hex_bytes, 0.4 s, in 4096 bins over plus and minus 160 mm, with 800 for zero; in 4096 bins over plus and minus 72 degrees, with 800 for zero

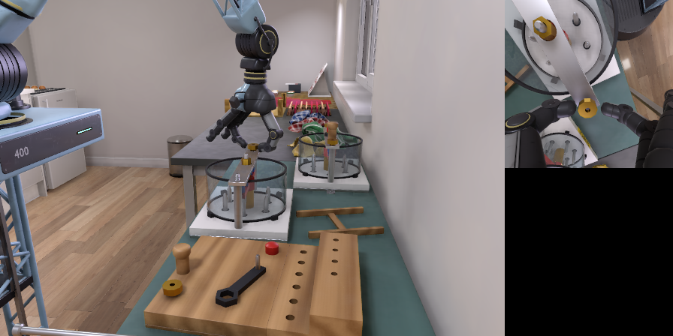R -3 263 1049, -5 100 4, -81 -7 59, 39, tips 0 -33 157, 30 125 156, 0 30 160, -30 122 160. Camera 406, 0 29 96, 100 1 0

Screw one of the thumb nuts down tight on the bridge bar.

8147F7801800841468EC480081D7F58007E781B8007B97E78007E6811
